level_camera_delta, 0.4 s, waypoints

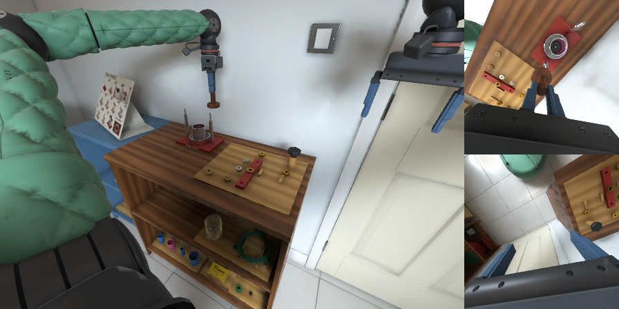R 349 150 376, 0 100 0, -74 0 68, 110. L -79 186 775, 1 100 0, 8 0 100, 19. Camera 1260, 0 54 84, 100 0 0

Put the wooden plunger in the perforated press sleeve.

R500500500500500500500 L425559546500500501496
